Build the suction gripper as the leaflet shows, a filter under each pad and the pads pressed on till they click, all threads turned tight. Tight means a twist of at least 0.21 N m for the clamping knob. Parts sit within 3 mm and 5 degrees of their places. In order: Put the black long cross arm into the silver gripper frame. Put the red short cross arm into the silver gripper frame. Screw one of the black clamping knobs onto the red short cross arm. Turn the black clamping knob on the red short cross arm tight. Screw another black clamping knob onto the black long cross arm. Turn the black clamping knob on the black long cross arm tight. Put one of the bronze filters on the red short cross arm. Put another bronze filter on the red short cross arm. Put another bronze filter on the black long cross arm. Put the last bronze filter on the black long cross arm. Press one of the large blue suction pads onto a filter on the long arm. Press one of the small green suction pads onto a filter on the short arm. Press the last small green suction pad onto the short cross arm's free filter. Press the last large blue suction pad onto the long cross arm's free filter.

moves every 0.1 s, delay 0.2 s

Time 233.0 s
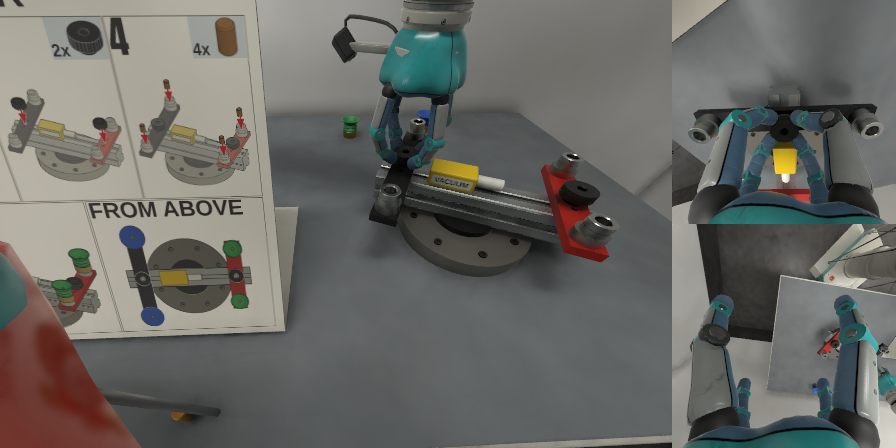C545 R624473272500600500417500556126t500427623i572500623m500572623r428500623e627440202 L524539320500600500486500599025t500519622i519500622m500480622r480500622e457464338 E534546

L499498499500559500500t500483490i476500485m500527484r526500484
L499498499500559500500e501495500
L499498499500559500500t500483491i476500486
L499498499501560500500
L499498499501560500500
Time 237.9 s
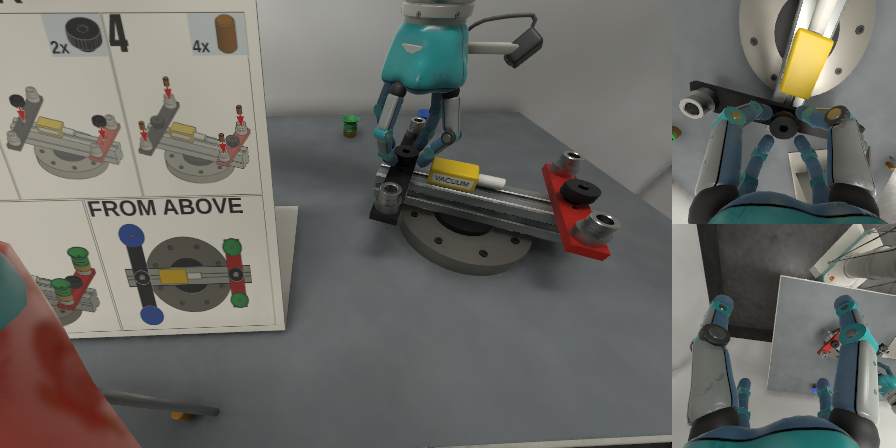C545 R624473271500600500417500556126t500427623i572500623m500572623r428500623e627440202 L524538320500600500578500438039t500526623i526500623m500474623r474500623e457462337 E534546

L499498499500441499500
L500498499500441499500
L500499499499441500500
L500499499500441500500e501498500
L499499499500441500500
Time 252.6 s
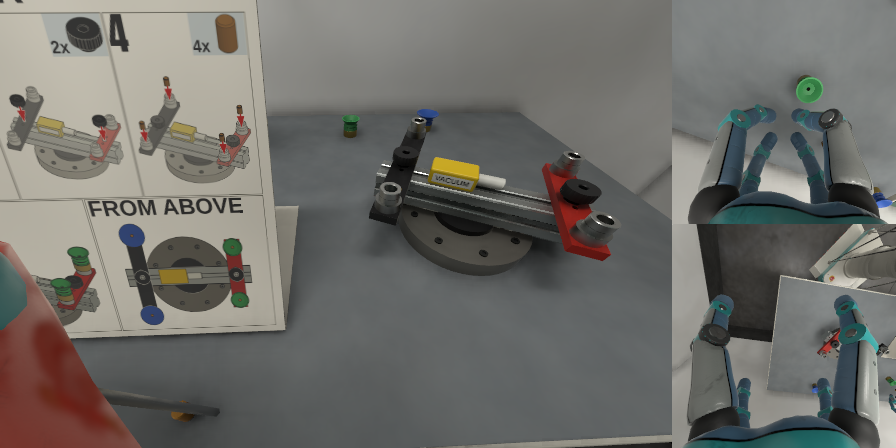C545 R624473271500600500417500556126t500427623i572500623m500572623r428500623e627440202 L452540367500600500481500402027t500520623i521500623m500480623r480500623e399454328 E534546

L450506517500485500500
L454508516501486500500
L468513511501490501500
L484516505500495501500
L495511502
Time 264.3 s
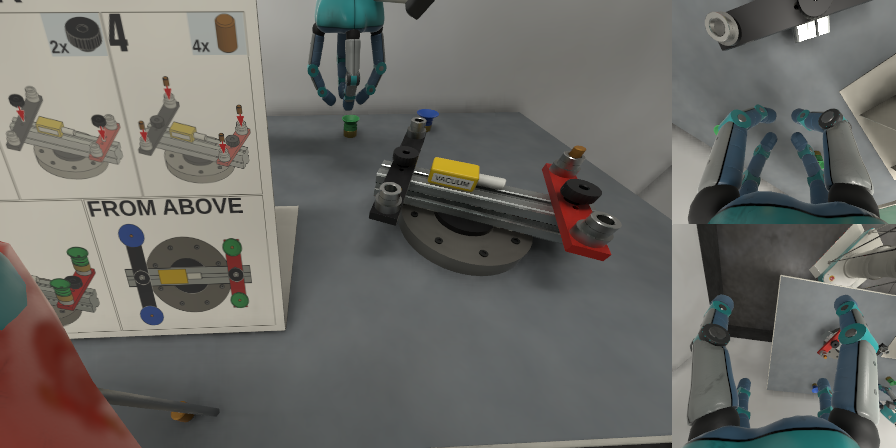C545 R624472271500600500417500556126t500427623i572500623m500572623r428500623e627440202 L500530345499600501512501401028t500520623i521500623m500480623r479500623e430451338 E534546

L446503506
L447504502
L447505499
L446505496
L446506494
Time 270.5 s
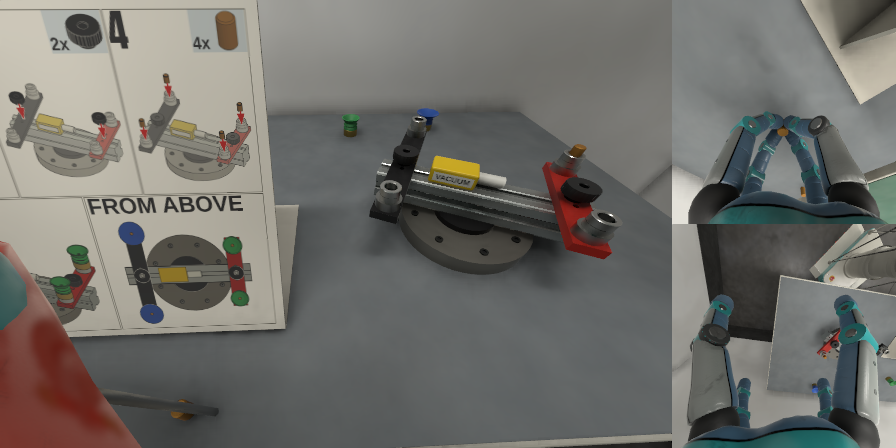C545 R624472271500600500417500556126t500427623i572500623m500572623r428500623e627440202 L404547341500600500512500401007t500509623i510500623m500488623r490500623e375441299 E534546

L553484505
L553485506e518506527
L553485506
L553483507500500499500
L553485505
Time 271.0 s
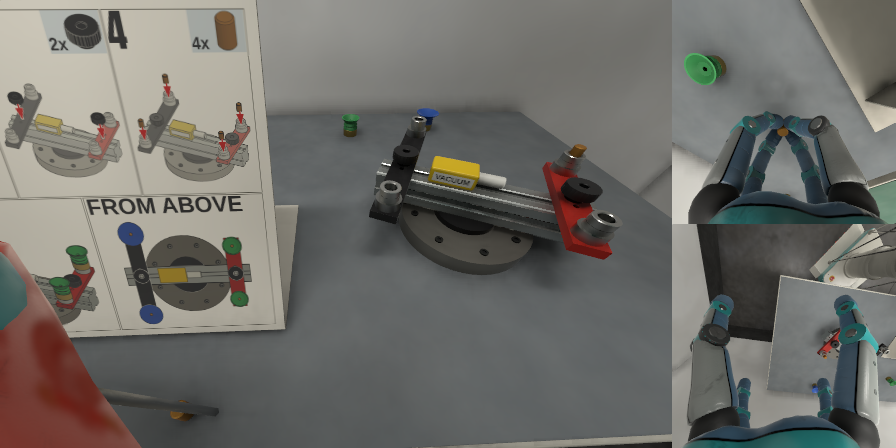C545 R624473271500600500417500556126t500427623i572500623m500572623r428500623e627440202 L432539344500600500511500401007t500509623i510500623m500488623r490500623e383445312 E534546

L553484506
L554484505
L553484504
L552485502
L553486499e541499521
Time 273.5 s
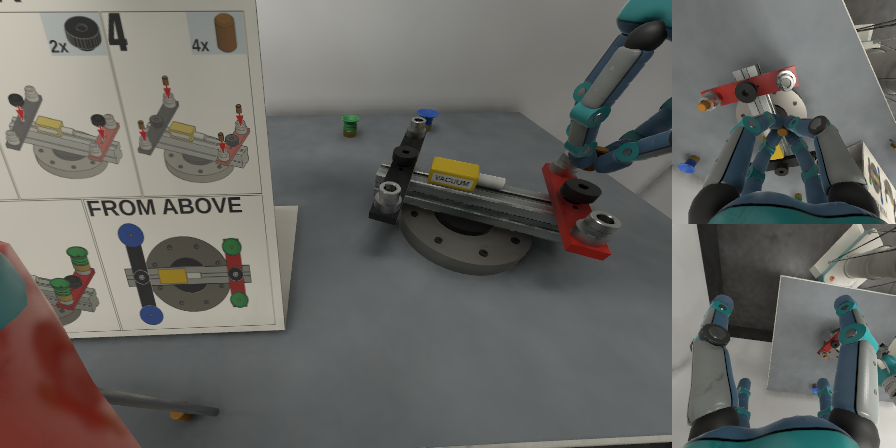C545 R624473271500600500417500556126t500427623i572500623m500572623r428500623e627440202 L557525292500600500512500401007t500509623i510500623m500488623r490500623e492454319 E534546

hold
Li487501493m500511494r514501492
hold
L499499500i487501493r514501492
Li487501493r514501492
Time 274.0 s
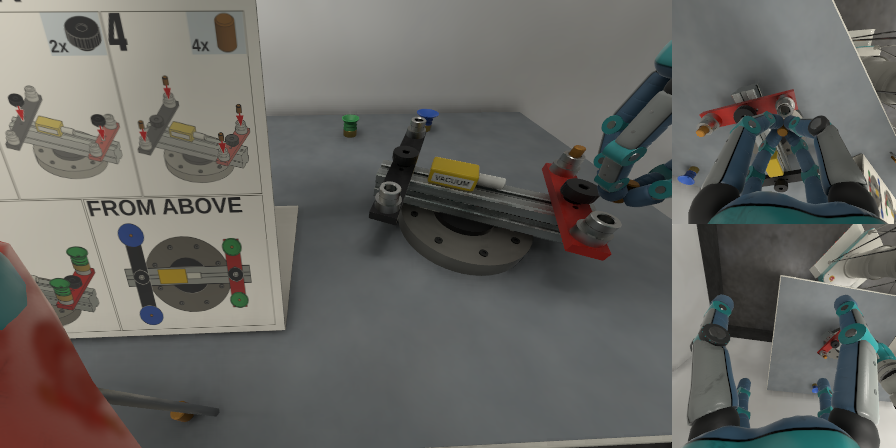C545 R624473272500600500417500556126t500427623i572500623m500572623r428500623e627440202 L561529289500600501512501401007t500509623i510500623m500488623r490500623e496457315 E534546

Li487501493r514501492
Li487501493r514501492
Li487501493r514501492
Li487501493r514501492
L499498499i487501493r514501492
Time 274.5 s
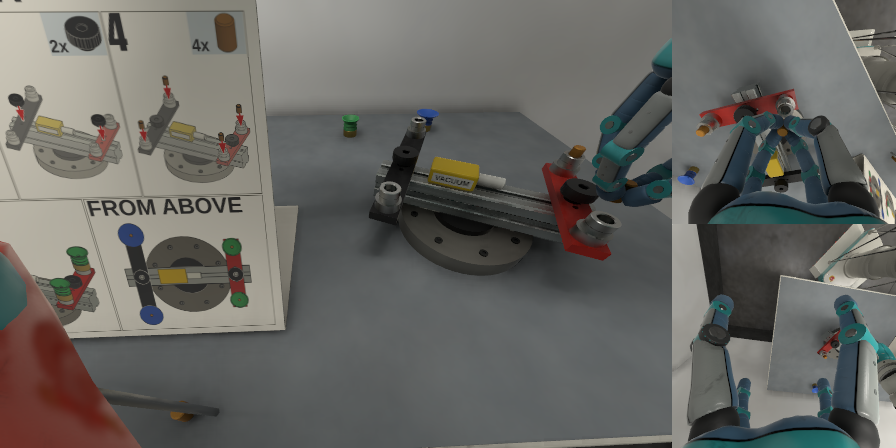C545 R624473271500600500417500556126t500427623i572500623m500572623r428500623e627440202 L561529289500600500512500401007t500509623i510500623m500488623r490500623e496457315 E534546

Li487501493r515501492
Li487501493r515501492
Li487501493r515501491
Li487501493r515501491
L499499499i487501493r515501491
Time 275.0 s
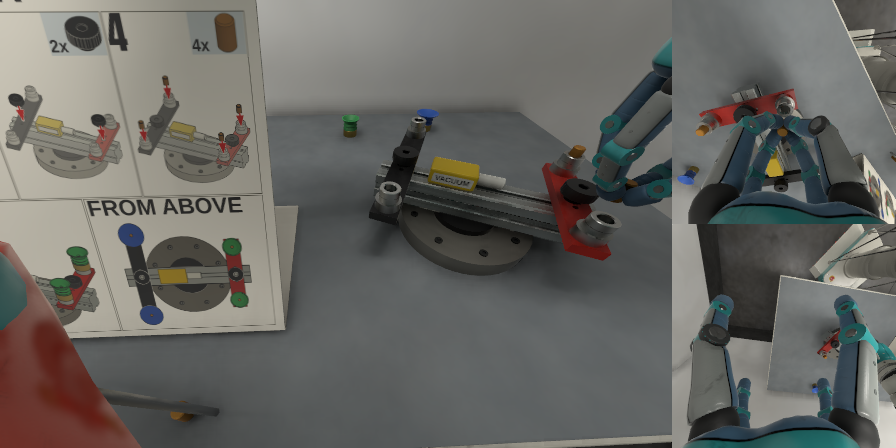C545 R624473271500600500417500556126t500427623i572500623m500572623r428500623e627440202 L561529289500600500512500401007t500509623i510500623m500488623r490500623e496457316 E534546

L500500498501500499500i487501493r514501492
L501501496503500498500i487501493r514501492
L502502494504500498500i487501493r514501492
L502503495503500498500i487501493r514501492
L501504497502500499500i487501493r514501491
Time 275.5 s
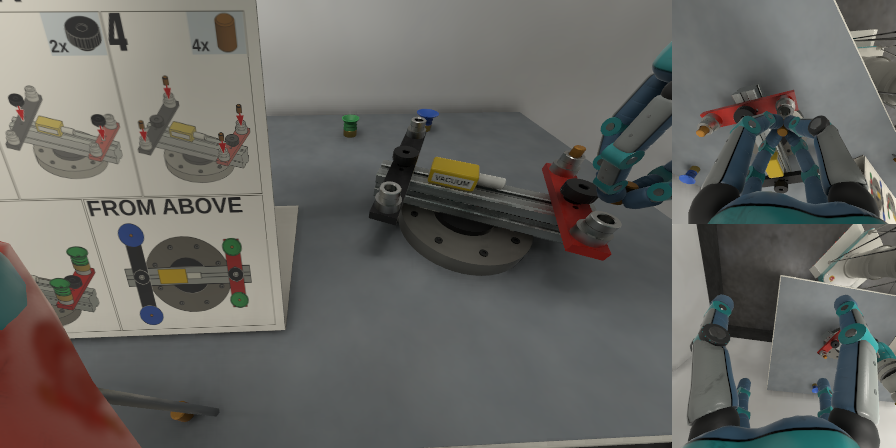C545 R624473272500600500417500556126t500427623i572500623m500572623r428500623e627440202 L561530288502600503512503401007t500509623i510500623m500488623r490500623e497457315 E534546

L500504499i487502493r514501491
L499504499i487502493r515502491
L499504499i487502493r514502492
L499504499i487502493r514502492
L500504499i487502493r514502492
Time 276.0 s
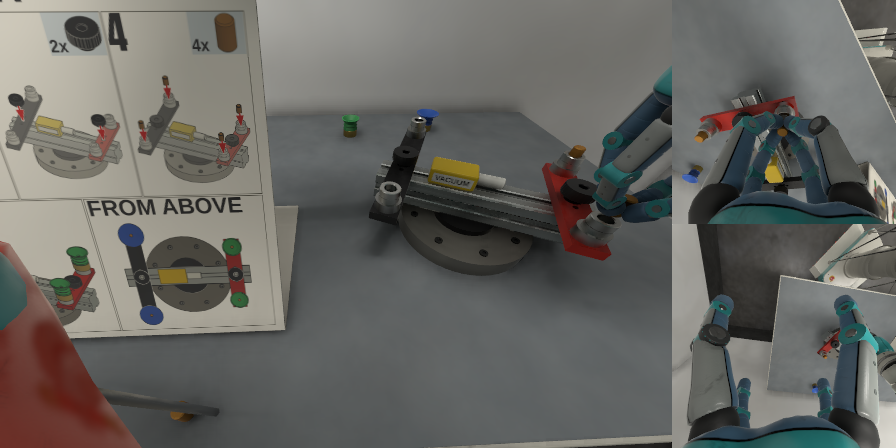C545 R624473272500600500417500556126t500427623i572500623m500572623r428500623e627440202 L562533287503600506512505401007t500509623i510500623m500488623r490500623e498458314 E534546

L500504499i487502493r514502492
Li487502493r514502492
Li487502493r514502492
Li487502492r514502492
Li487502492r514502492
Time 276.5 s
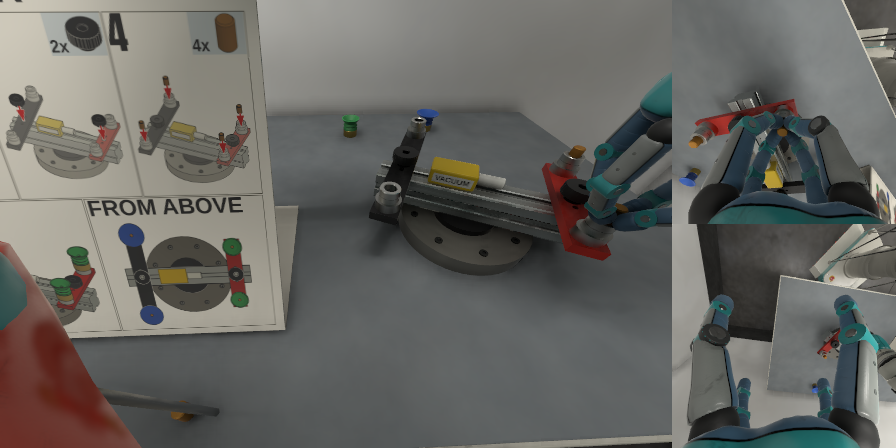C545 R624473271500600500417500556126t500427623i572500623m500572623r428500623e627440202 L562535287503600506512505401007t500509623i510500623m500488623r490500623e498459314 E534546

Lt500496498i493501496m500506497r507501496
Lt500501500i500500501m500501500r501500500
Lt500502500i501500500m500498500r498500500
Lt500503500i502500500m500497500r497500500
Lt500503500i503500499m500496500r495500500
Lt500507500i506500499m500494500r491500501
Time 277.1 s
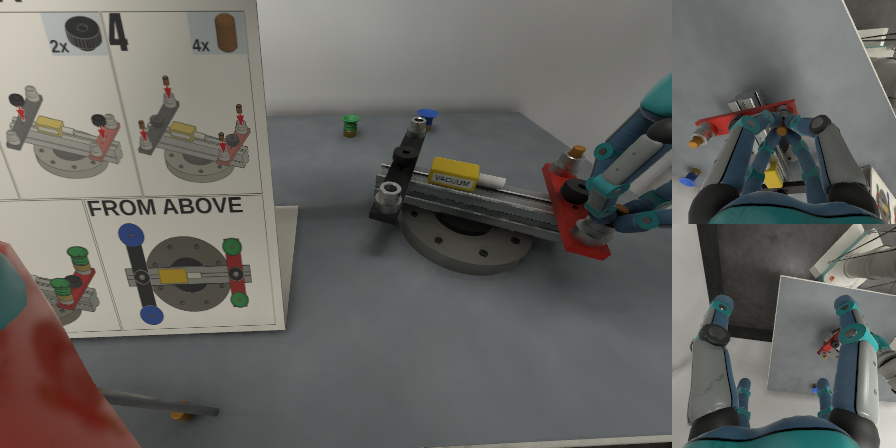C545 R624473271500600500417500556126t500427623i572500623m500572623r428500623e627440202 L562535287503600506512505401011t500511623i513500624m500487623r490500622e498459314 E534546

Li506500499m500496500r490500501
Li504500500r490500502
Lt500502500r496500501
Lr500500501
hold
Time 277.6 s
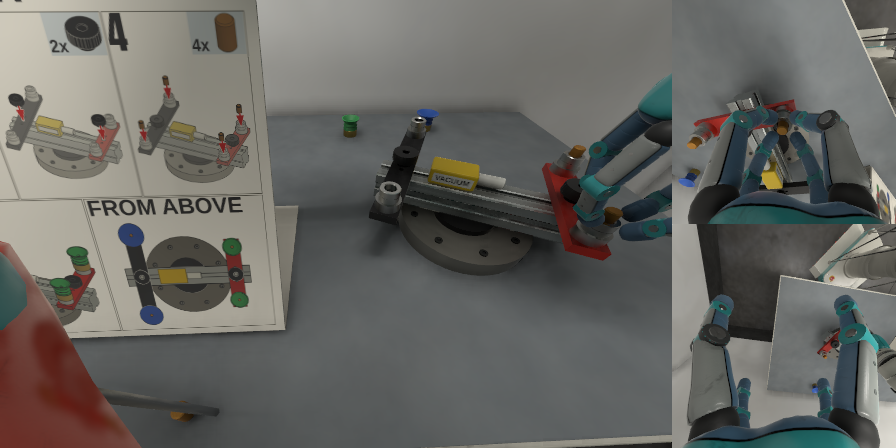C545 R624473271500600500417500556126t500427623i572500623m500572623r428500623e627440202 L562535287503600505512505401023t500518623i518500623m500482623r480500623e498459314 E534546

hold
L494489505500498500500t500502500i502500500m500498500r499500499
L487482512500496500500
L476485523499493499500m500498500
L467493532499490500500r499500500
L461497537499488500500e462492528
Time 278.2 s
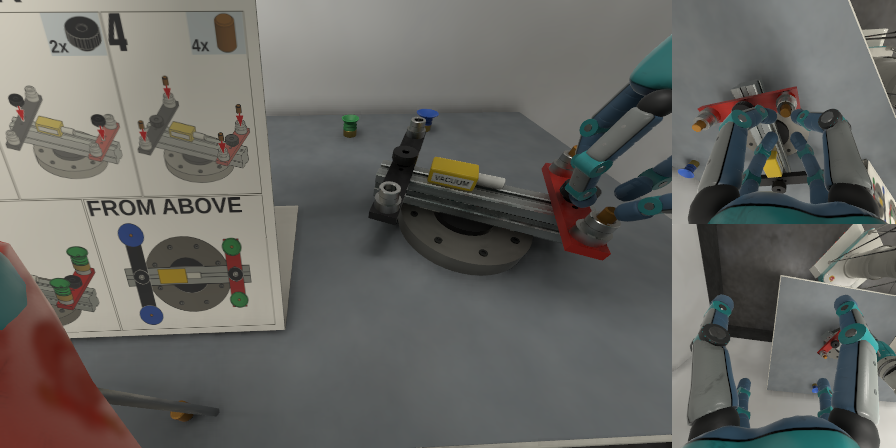C545 R624473271500600500417500556126t500427623i572500623m500572623r428500623e627440202 L558531291503600506515505401026t500520623i520500623m500480623r480500623e495457316 E534546

L460498538498487500500e459492526
L461499538498487500500
L461499537499488501500
L461499537499488501500
L461499538499487500500
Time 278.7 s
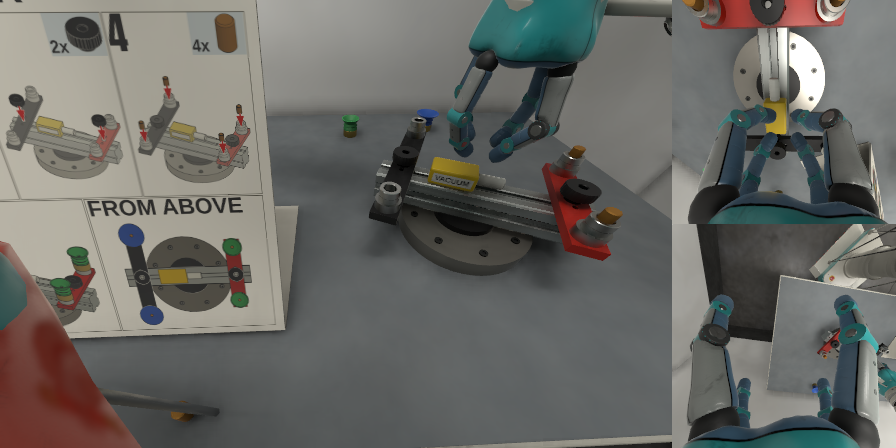C545 R624473271500600500417500556126t500427623i572500623m500572623r428500623e627440202 L536530313502600503539502408027t500520623i521500623m500480623r480500623e470452333 E534546

L461499538499488500500
L461498537499488501500
L460499537499488501500e460496505
L459500535499488501500e459497503
L456499532499488500500e460496500
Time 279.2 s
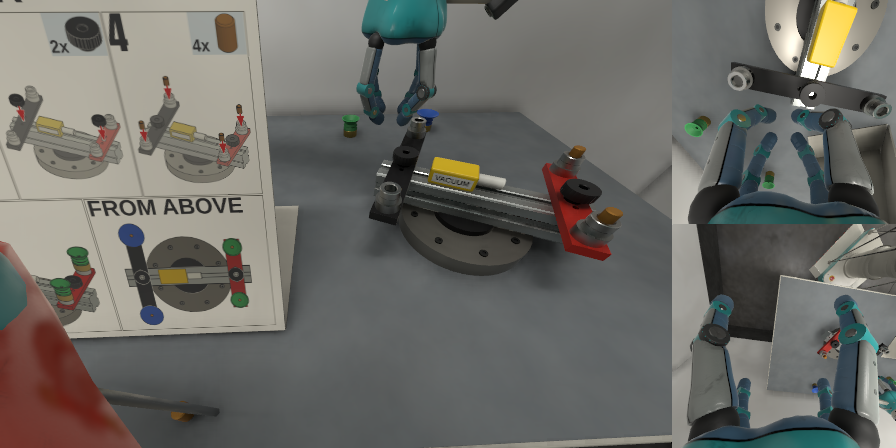C545 R624473272500600500417500556126t500427623i572500623m500572623r428500623e627440202 L515530334501600501560501420027t500520623i521500623m500480623r480500623e447451338 E534546

L453500529499489500500
L452501524500490501500
L450502520500490501500
L449502515500491500500
L446503512500491500500
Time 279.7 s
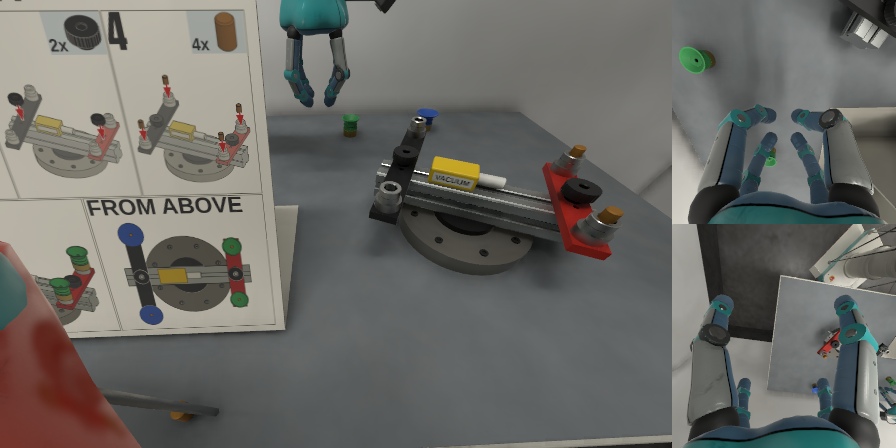C545 R624472271500600500417500556126t500427623i572500623m500572623r428500623e627440202 L491531349500600500575500433027t500520623i521500623m500480623r480500623e424449337 E534546

L446503508500492500500
L446503506500493500500
L446504505500493501500
L446504504500493501500
L446504504500493500500e468493477
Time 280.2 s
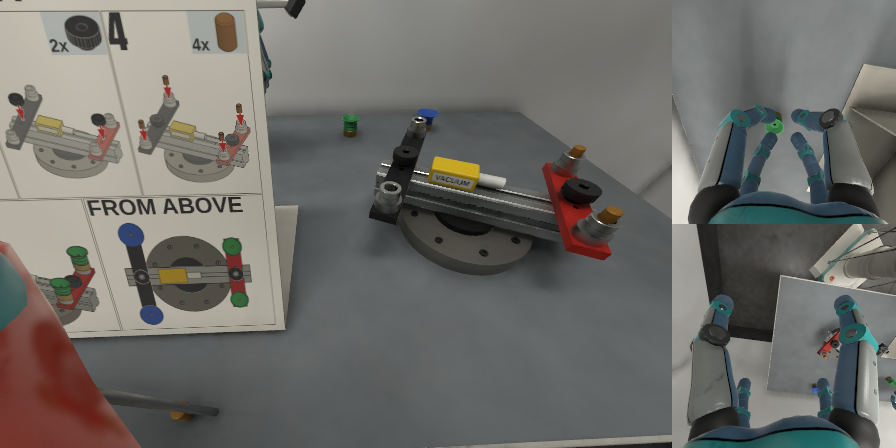C545 R624472271500600500417500556126t500427623i572500623m500572623r428500623e627440202 L465533354500600500583500444027t500520623i521500623m500480623r480500623e406449330 E534546

L446504504500493500500
L446503505500493500500
L445504505500493500500
L446503505500493500500
L446504505500493500500
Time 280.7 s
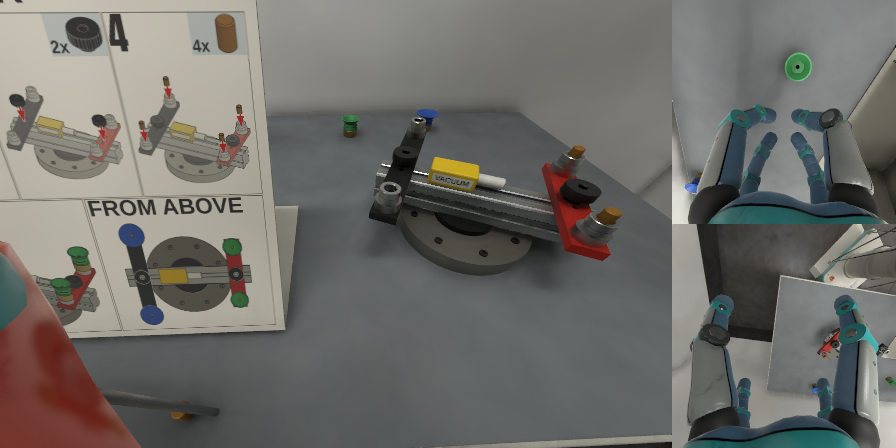C545 R624473272500600500417500556126t500427623i572500623m500572623r428500623e627440202 L433536357500600500590500457027t500520623i521500623m500480623r480500623e386446315 E534546

L445504505500493500500
L446504504500493501500
L445504504500493501500
L446503505500493500500
L446503505500493500500
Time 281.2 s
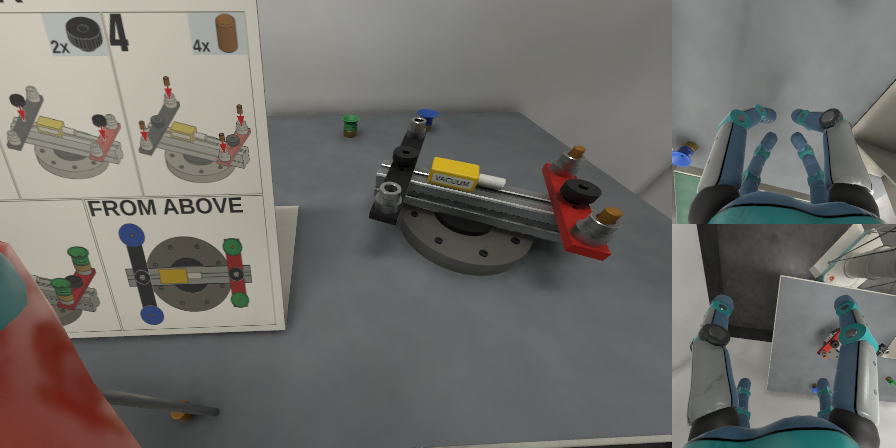C545 R624473271500600500417500556126t500427623i572500623m500572623r428500623e627440202 L404539360500600500595500469027t500520623i521500623m500480623r480500623e378444306 E534546

L446504505500493500500
L445504505500493500500
L446504505500493500500
L445504504501492501500
L447504504501493501500
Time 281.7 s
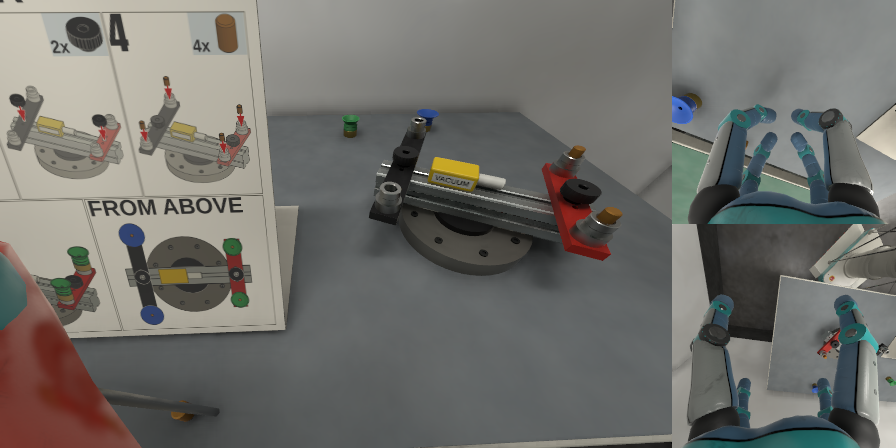C545 R624473271500600500417500556126t500427623i572500623m500572623r428500623e627440202 L375542363501600499598499482027t500520623i521500623m500480623r480500623e377445305 E534546

L448504504500494500500
L452506504500494500500
L466512504500495501500e511522519
L483517502
L494511502
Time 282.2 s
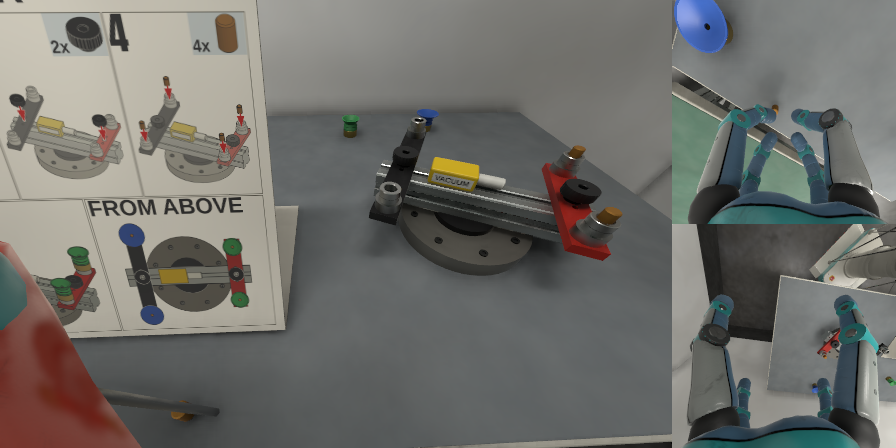C545 R624473271500600500417500556126t500427623i572500623m500572623r428500623e627440202 L349546365500600499600500494027t500520623i521500623m500480623r480500623e381454312 E534546

hold
hold
hold
hold
hold
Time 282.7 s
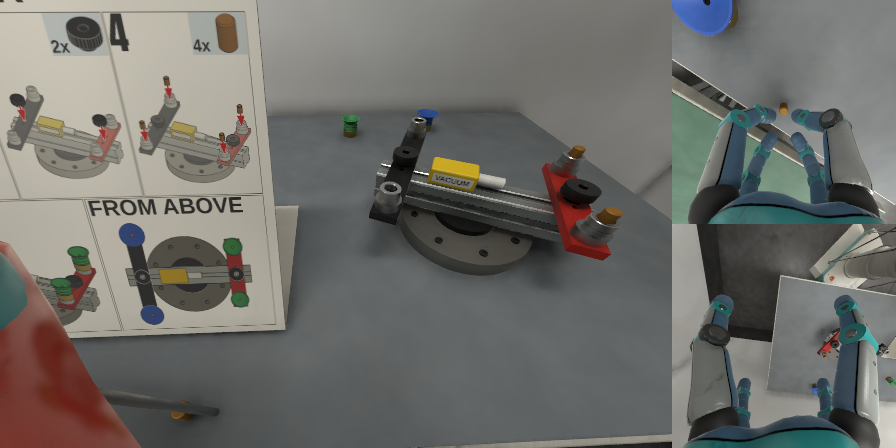C545 R624473271500600500417500556126t500427623i572500623m500572623r428500623e627440202 L348549365500600500600500494027t500520623i521500623m500480623r480500623e382457314 E534546

hold
L500506499
L500514499
L500519500
L500518500
L500514500
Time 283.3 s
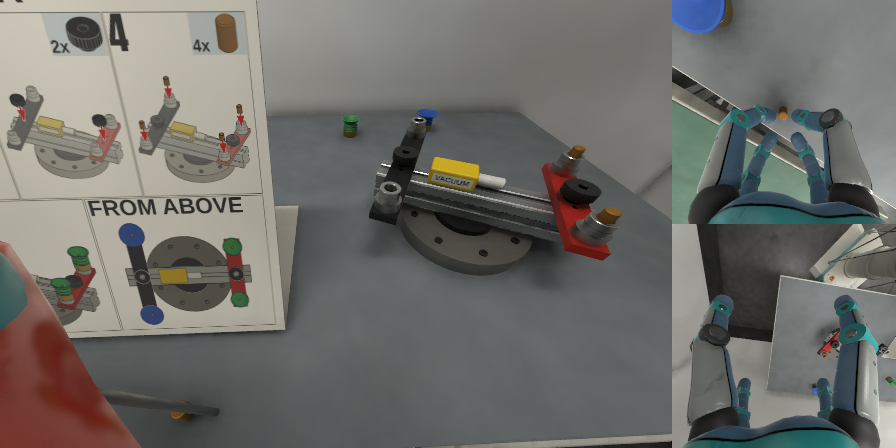C545 R624473272500600500417500556126t500427623i572500623m500572623r428500623e627440202 L348554365500600500600500494027t500520623i521500623m500480623r480500623e383461316 E534546

L499509499
L499504499
L500500500501500499500
hold
Lt500496500i496500500m500504500r504500500
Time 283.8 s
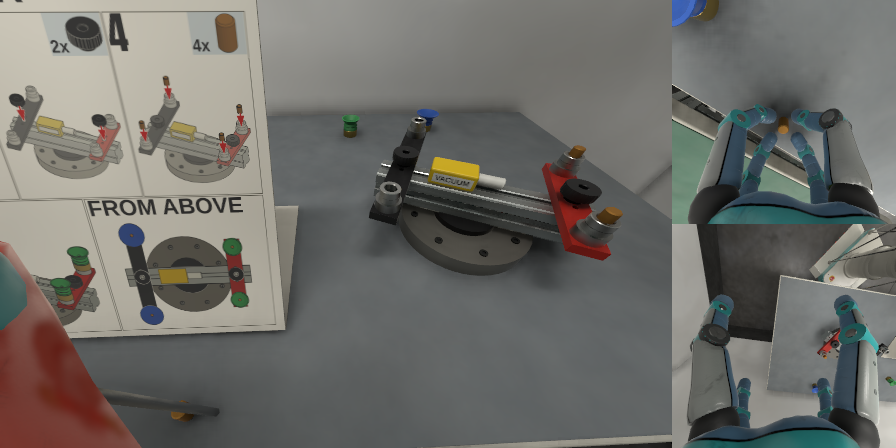C545 R624473271500600500417500556126t500427623i572500623m500572623r428500623e627440202 L348559366500600500600500494027t500520623i521500623m500480623r480500623e384466317 E534546

hold
Lt500496500i495500500m500504500r504500500
Lt500496500i495500500m500505500r505500500
Lt500496500i495500500m500505500r505500500
Lt500496500i495500500r505500500
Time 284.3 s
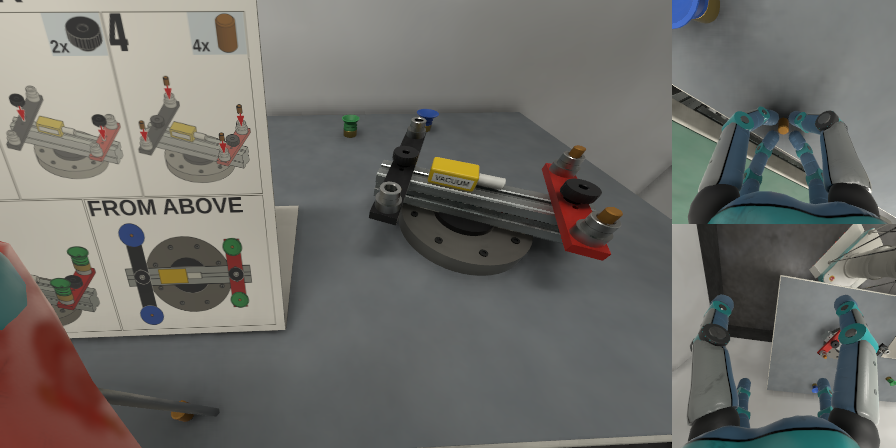C545 R624473271500600500417500556126t500427623i572500623m500572623r428500623e627440202 L348559366500600500600500494020t500516623i517500623m500483623r483500623e384465317 E534546

Lt500495500i495500500m500505500r505500500
Lt500497500i497500500m500503500
Lt500497498i495500497m500506497r505500497
Lt500494496i490500494m500510494r510500494
Lt500492495i487500492m500513492r512500492
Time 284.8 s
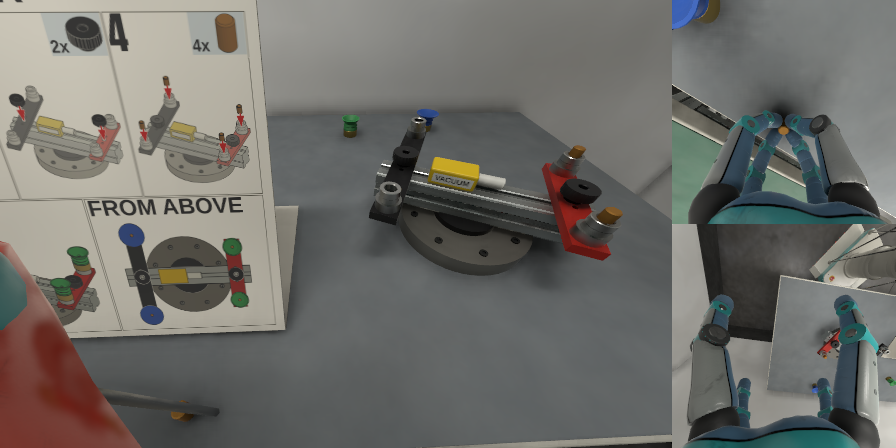C545 R624473271500600500417500556126t500427623i572500623m500572623r428500623e627440202 L348559366500600500600500494010t500511623i512500624m500488624r488500624e383465317 E534546

Lm500511494r511500494
Li489500494
hold
hold
L502487499
L507476498
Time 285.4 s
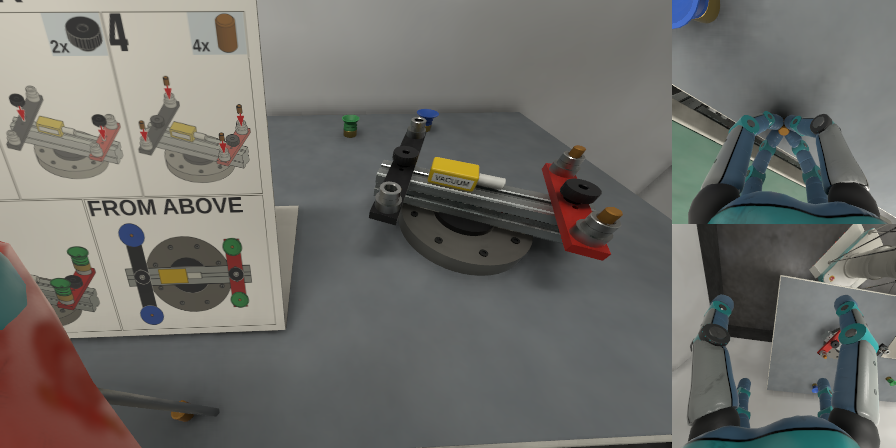C545 R624473271500600500417500556126t500427623i572500623m500572623r428500623e627440202 L348559366500600500600500494007t500510622i510500622m500490622r490500622e384465317 E534546

L521473496
L538478494
L548484493
L551489493
L553491493
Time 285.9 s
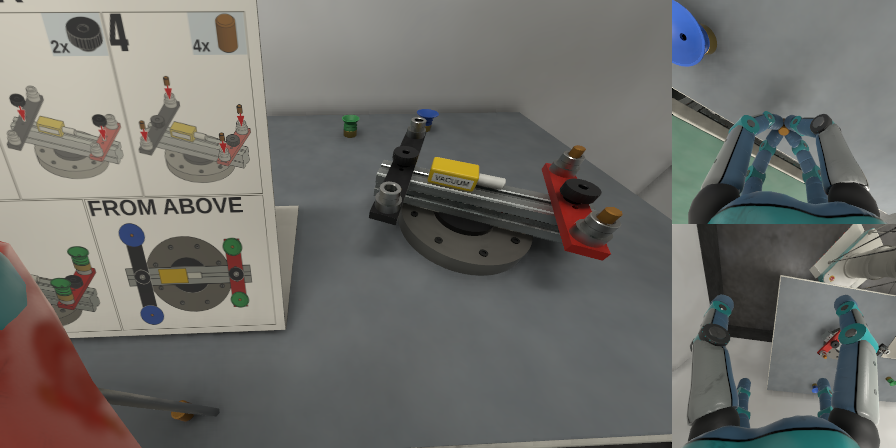C545 R624473271500600500417500556126t500427623i572500623m500572623r428500623e627440202 L360549364500600500600500494007t500510622i510500622m500490622r490500622e380452311 E534546

L552492492
L552492492
L552491492
L552491493
L553491493
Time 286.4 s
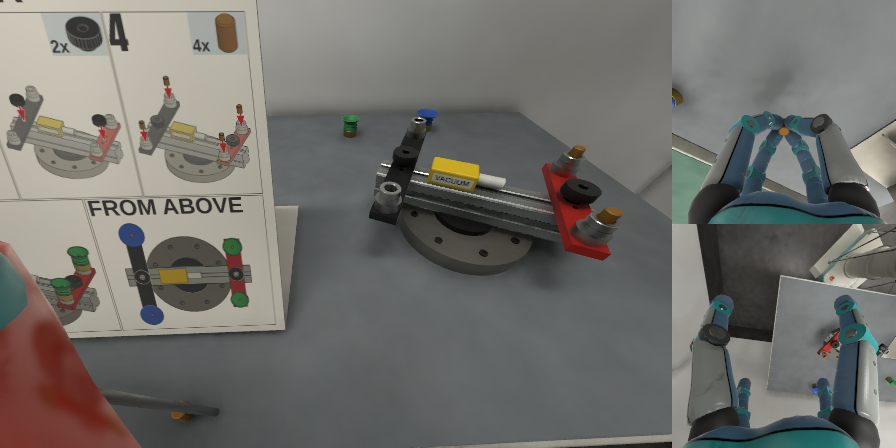C545 R624473271500600500417500556126t500427623i572500623m500572623r428500623e627440202 L391544359500600501600500494007t500510622i510500622m500490622r490500622e377445305 E534546

L553491492
L553492492
L552492492499499499500
L552491492e515500518
L552491492
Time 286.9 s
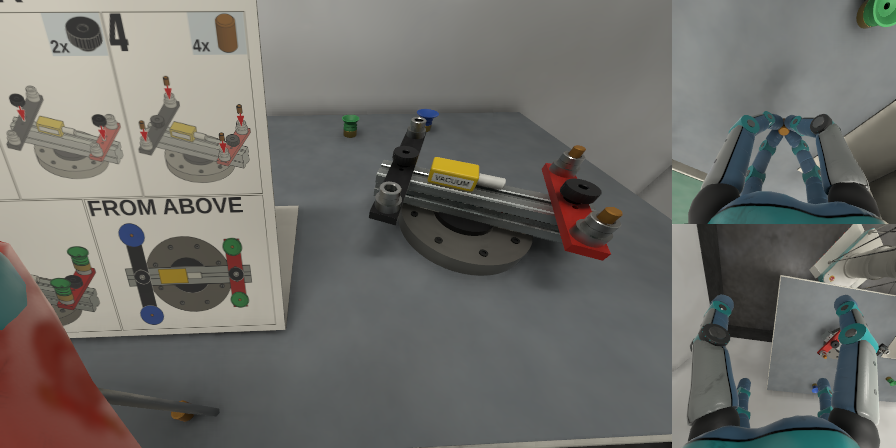C545 R624473271500600500417500556126t500427623i572500623m500572623r428500623e627440202 L416541356500600500600500494007t500510622i510500622m500490622r490500622e380445308 E534546

L552491493
L552492492
L553491493
L552491492
L552491492e534499523
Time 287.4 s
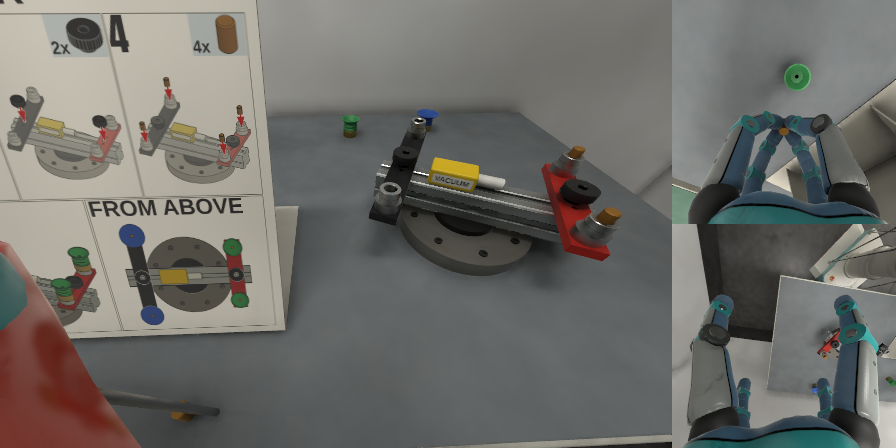C545 R624473271500600500417500556126t500427623i572500623m500572623r428500623e627440202 L448536351500600500600500495007t500510622i510500622m500490622r490500622e393446321 E534546

L553491492e537497522
L552491492
L552491492
L552491493
L552491492
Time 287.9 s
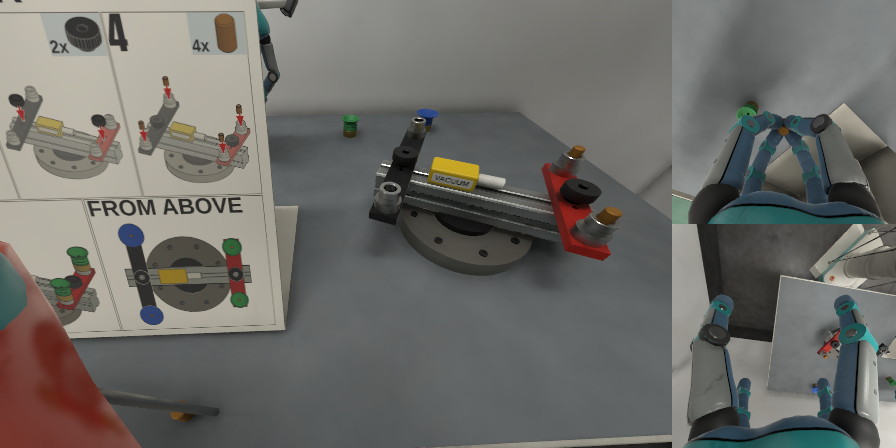C545 R624473271500600500417500556126t500427623i572500623m500572623r428500623e627440202 L476532347500600500600500495007t500510622i510500622m500490622r490500622e413446333 E534546

L552491492
L552491492e547500508
L552491492e548498504
L552491492
L551491492
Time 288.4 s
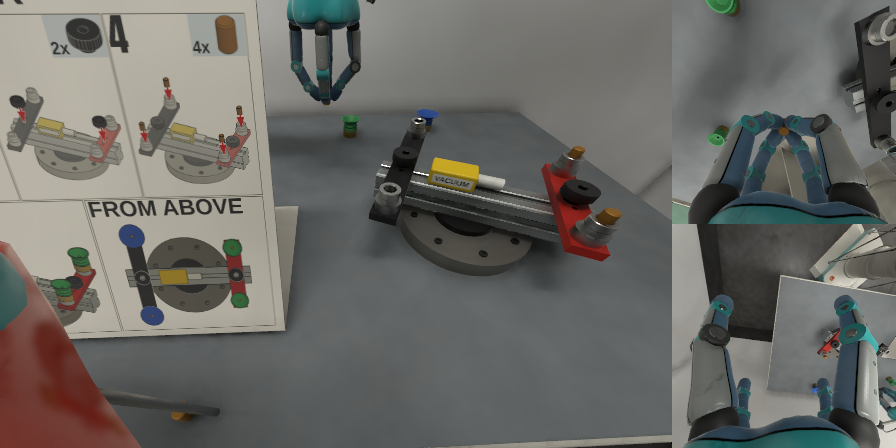C545 R624473272500600500417500556126t500427623i572500623m500572623r428500623e627440202 L504528343500600500600500495007t500510622i510500622m500490622r490500622e438446338 E534546

L551491492i489501494r510501495
L547494493
L533504494i489501494r510501495
L518512497i489501494r510501494
L506510499i489501494r510501494
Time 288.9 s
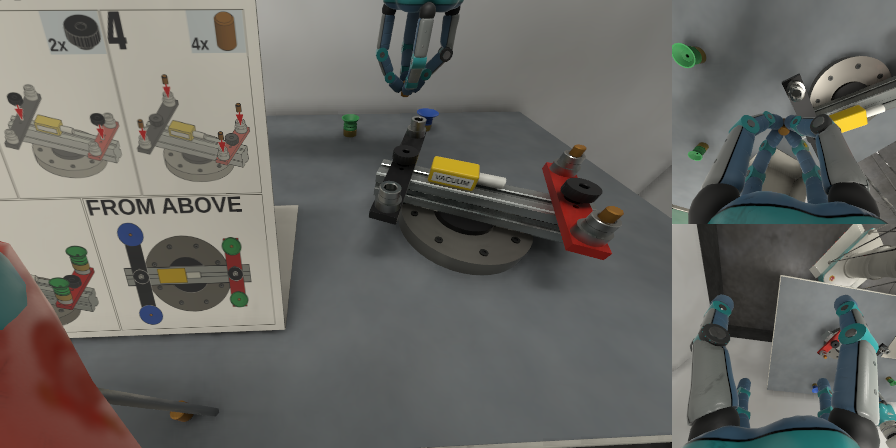C545 R624472271500600500417500556126t500427623i572500623m500572623r428500623e626440202 L529526340500600500600500495007t500510622i510500622m500490622r490500622e460449335 E534546

Li489501494r510501494
Li489501494r510501495
Li489501494r510501495
Li489501494r510501495
Li489502494r510502495
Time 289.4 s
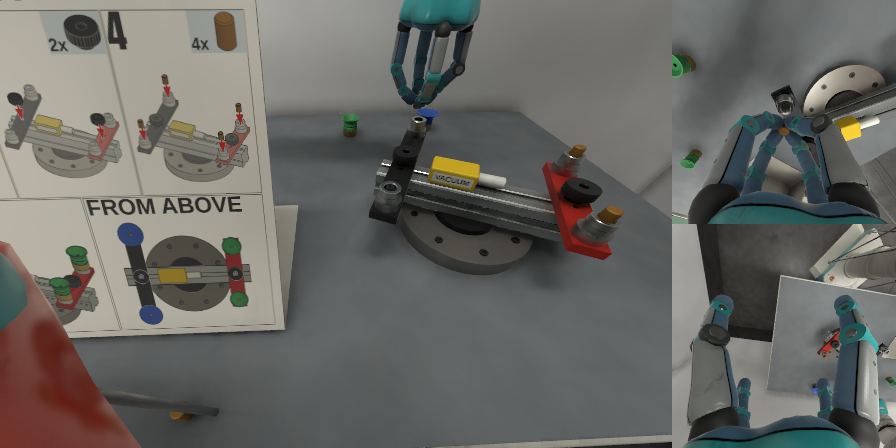C545 R624472271500600500417500556126t500427623i572500623m500572623r428500623e627440202 L531529340500600500600500495007t500510622i510500622m500490622r490500622e463451335 E534546

L499499499i489502494r510502495
Li489502494r510502495
L500499499i489502494r510502495
L503502501i489502494r510502495
L506505503499500499500i489502494r510502495
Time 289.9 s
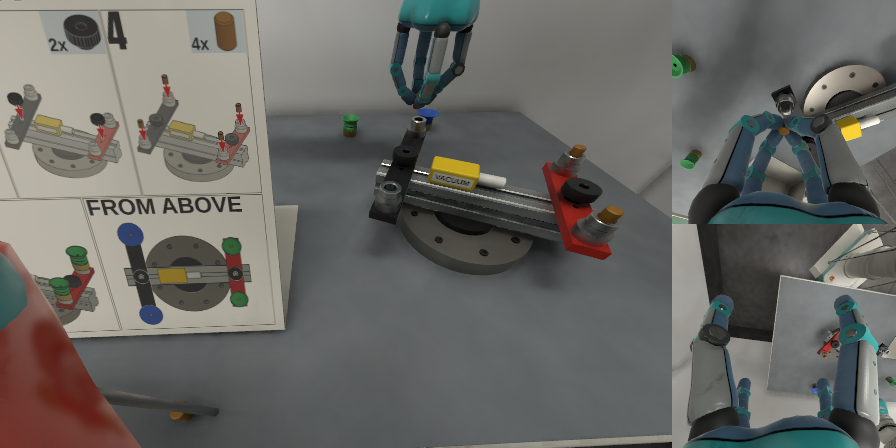C545 R624472271500600500417500556126t500427623i572500623m500572623r428500623e627440202 L531529340500600500600500495007t500510622i510500622m500490622r490500622e463451335 E534546

L505505503i489502494r510502495
L502504501i489502494r510502495
L500504499i489502494r510502494
L499505499i489502494r510502494
L499505499i489502495r510502495
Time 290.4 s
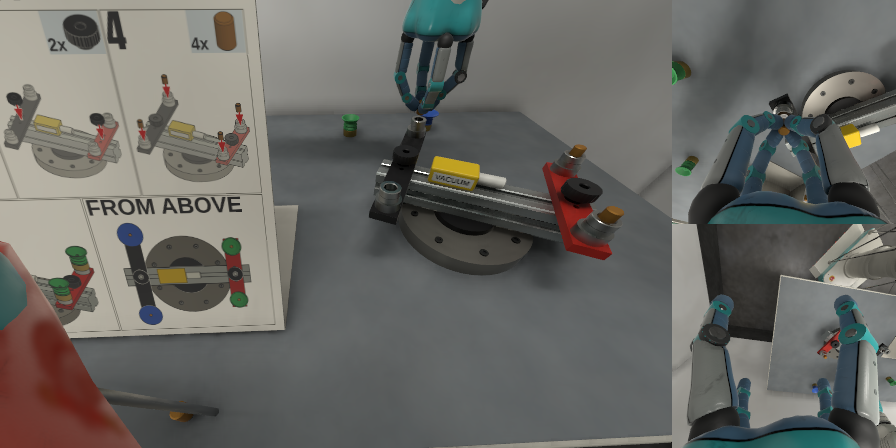C545 R624472271500600500417500556126t500427623i572500623m500572623r428500623e627440202 L533532341501600499600499495007t500510622i510500622m500490622r490500622e464454335 E534546

L500505499i489502494r510502495
L500503499i489502494r510502495
Li489502494r510502495
Li490502494r510502495
Li490502494r510502495
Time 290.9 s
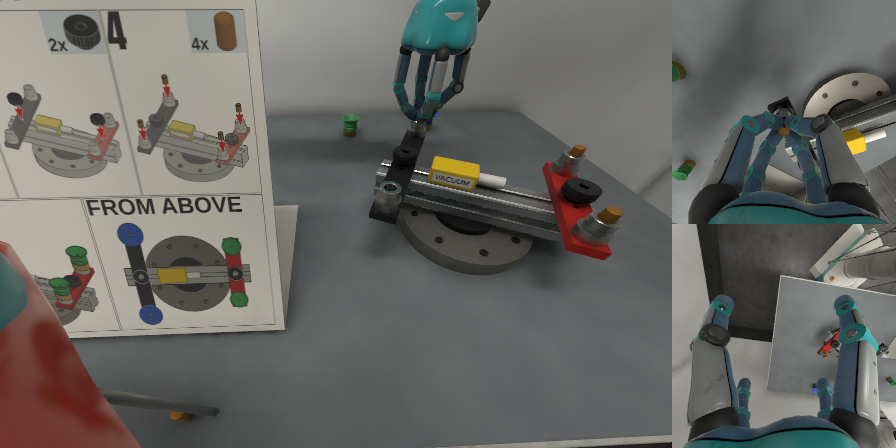C545 R624472271500600500417500556126t500427623i572500623m500572623r428500623e627440202 L533535341501600499600499495007t500510622i510500622m500490622r490500622e465455335 E534546

Lt500494497i492501496m500508496r508501496
Lt500498499i497501499m500503499r503501499
Lt500501500i501500500m500499500r499500500
Lt500502500i502500500m500498500r498500500
Lt500503500i503500500m500497500r497500500
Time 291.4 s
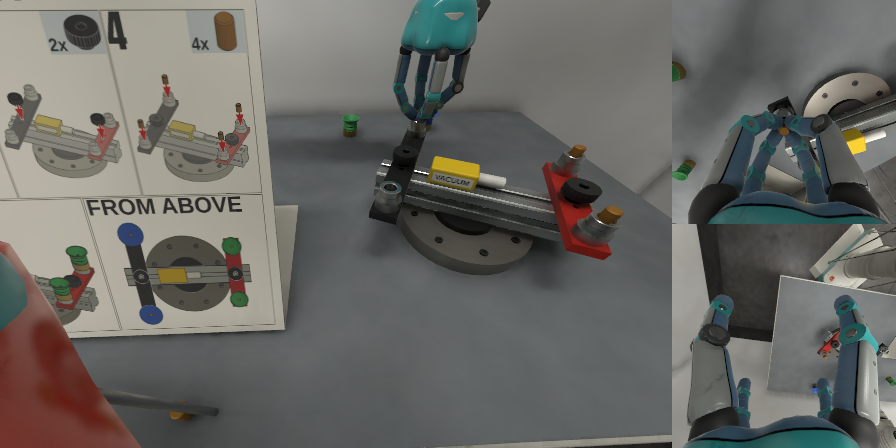C545 R624472271500600500417500556126t500427623i572500623m500572623r428500623e627440202 L533535341501600499600499495009t500511622i511500623m500489622r489500623e465455335 E534546

Lt500504500i504500500m500495500r496500500
Lt500505500i507500500m500493500r495500500
Li508500501m500494501
Lt500503501i504500501r496500501
hold
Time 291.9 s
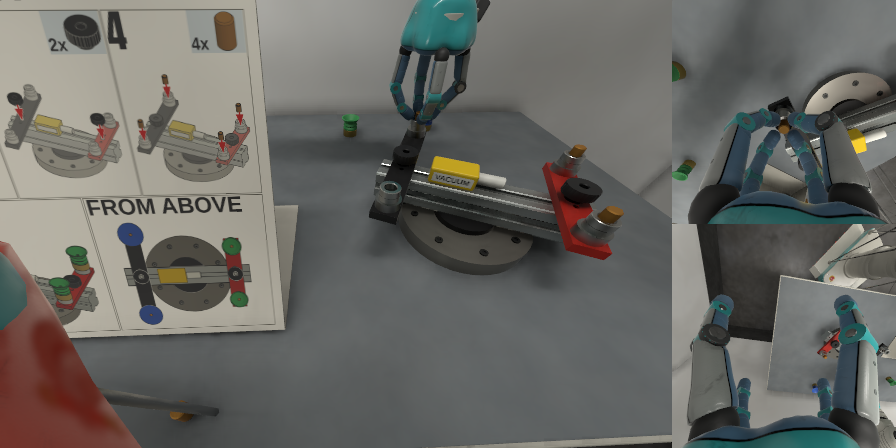C545 R624472271500600500417500556126t500427623i572500623m500572623r428500623e627440202 L533535341501600499600499495021t500517622i517500622m500483622r484500622e465455335 E534546

hold
hold
L499490499
L499481499
L499472499
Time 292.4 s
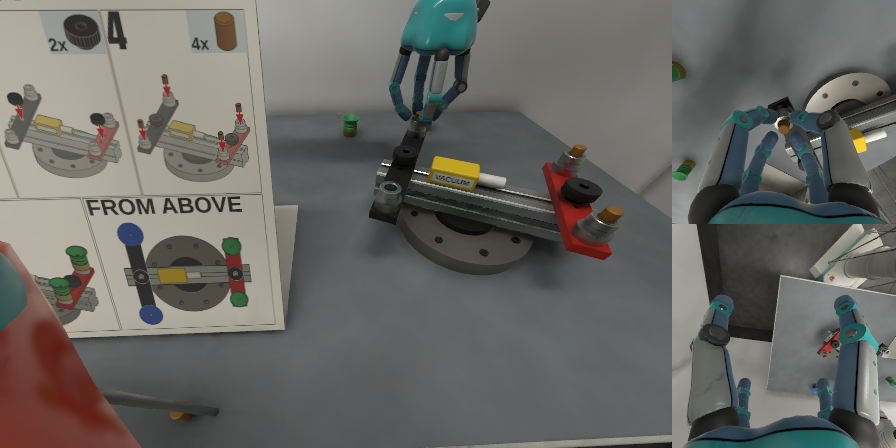C545 R624472271500600500417500556126t500427623i572500623m500572623r428500623e627440202 L533534341501600499600499495024t500518623i519500623m500481623r482500623e465455335 E534546

L499468499
L500471500
L500478499
L499488499
hold
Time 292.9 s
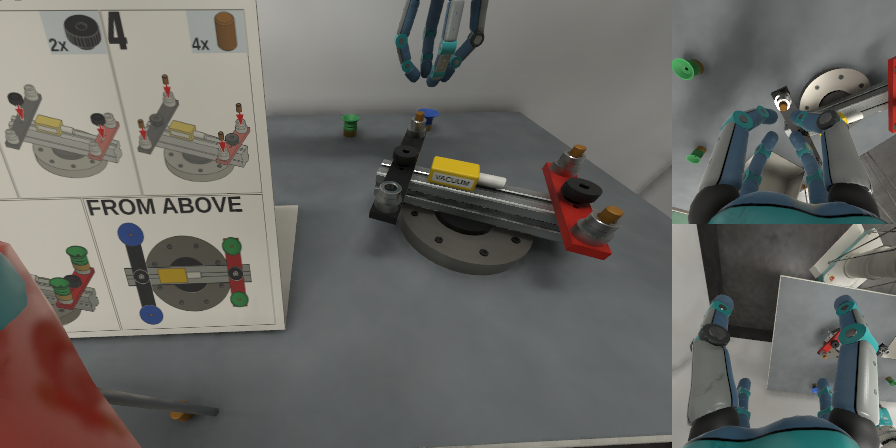C545 R624472271500600500417500556126t500427623i572500623m500572623r428500623e627440202 L533521341501600499600499495024t500518623i519500623m500481623r482500623e463448335 E534546

hold
hold
B500500498
B499500492
B498500482
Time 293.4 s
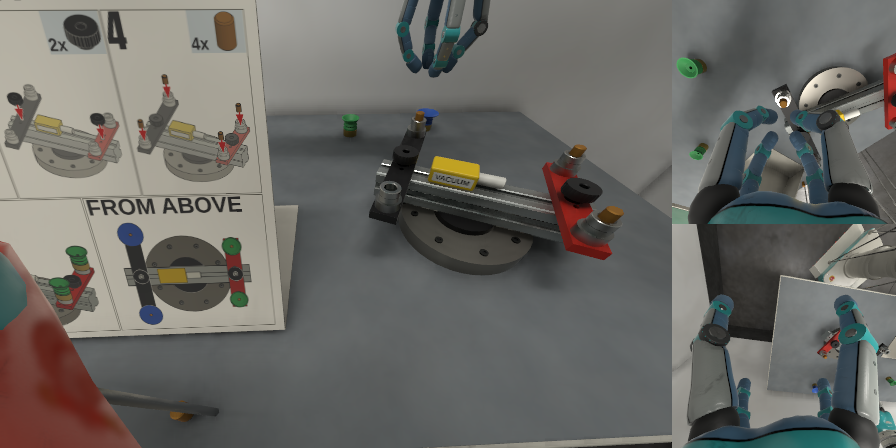C545 R624472271500600500417500556126t500427623i572500623m500572623r428500623e627440202 L533519341501600499600499495024t500518623i519500623m500481623r482500623e462447334 E534546

B497500472
R500498497 L500498498 B496499464
B495498456
R500499499 L501499500 B494496448
B493495440
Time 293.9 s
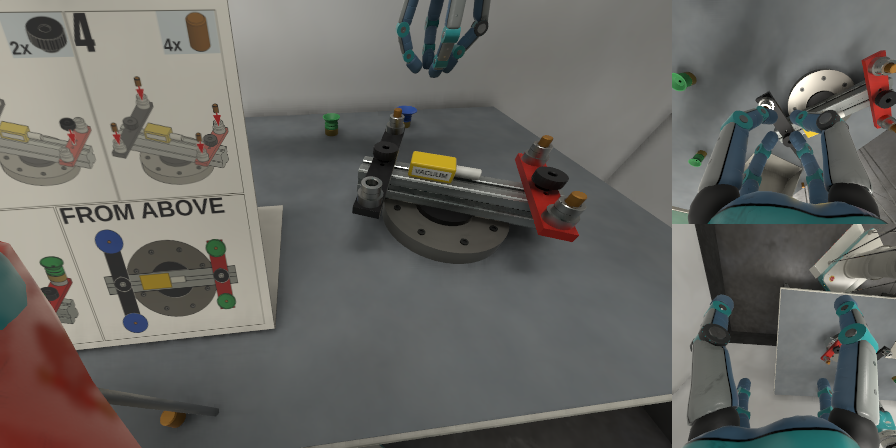C545 R624472271500600500417500556126t500427623i572500623m500572623r428500623e627440202 L533519341501600499600499495024t500518623i519500623m500481623r482500623e463447335 E534546

R500499499 B492493433
L500499499 B491491424
B491489418
R500499499 L500499499 B491487410
L501499499500501500500 B490484407
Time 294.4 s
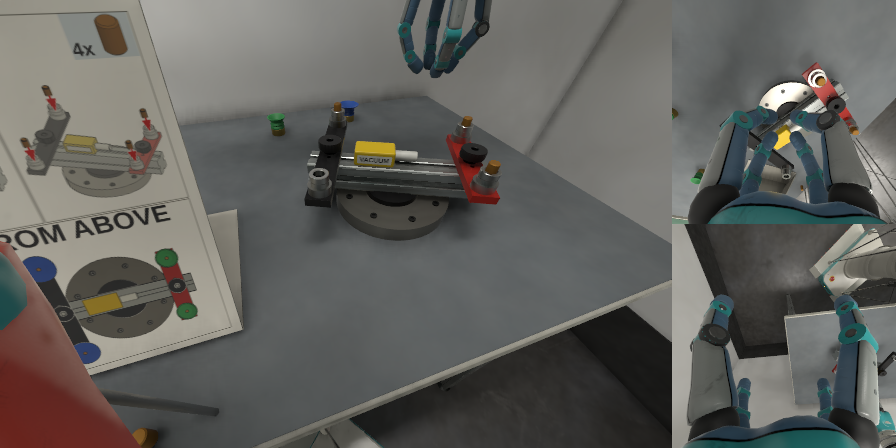C545 R624472271500600500417500556126t500427623i572500623m500572623r428500623e627440202 L534519341501600499600499495024t500518623i519500623m500481623r482500623e463447334 E534546

B490481408
B489479404
R500498499500501500500 B489476405
B490473405
L500498499 B490470408
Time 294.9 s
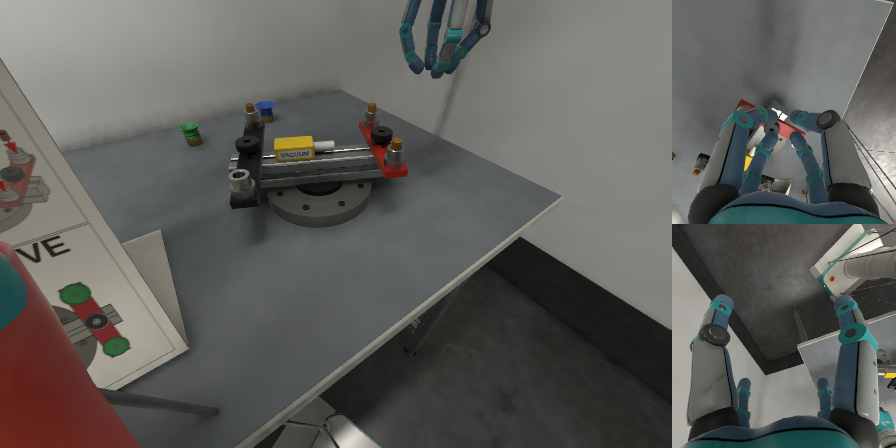C545 R625472271500600500417500556126t500427623i572500623m500572623r428500623e628440205 L534519341501600499600499494024t500518623i519500623m500481623r481500623e460447334 E534546

R501500500 B490467419
B490464423
B490462427
B490459437
B491457443
